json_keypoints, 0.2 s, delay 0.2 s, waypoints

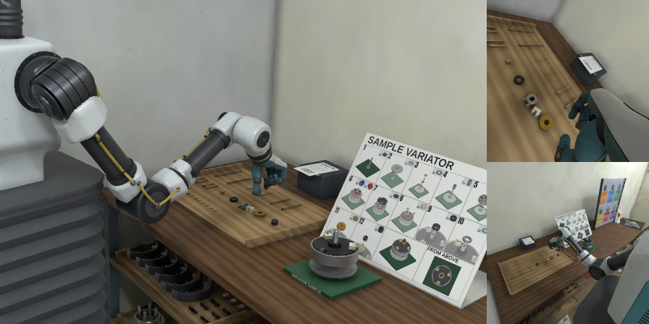R 585 -202 88, 3 1 -100, 96 28 3, 15, tips 17 26 106, 18 68 108, 7 44 74, -10 40 66, -21 39 59. Base. Camera -697 -1370 761, 68 66 -32, 71 -71 4
{"arm": {"points": [582.2, -204.0, 207.6, 568.4, -207.4, 87.1, 602.1, -197.5, 88.1], "thumb": [17.4, 25.9, 106.3], "index": [17.7, 68.4, 107.6], "middle": [6.6, 43.6, 74.5], "ring": [-9.9, 40.0, 65.8], "little": [-21.1, 38.6, 59.4]}, "base": [0.0, 0.0, 0.000]}

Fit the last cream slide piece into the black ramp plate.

{"arm": {"points": [593.7, -147.0, 172.6, 580.0, -150.3, 52.2, 614.2, -141.9, 53.2], "thumb": [17.3, 25.4, 106.2], "index": [17.6, 68.5, 107.5], "middle": [6.6, 43.6, 74.6], "ring": [-9.9, 39.9, 65.8], "little": [-20.8, 38.7, 59.4]}, "base": [0.0, 0.0, -0.001]}
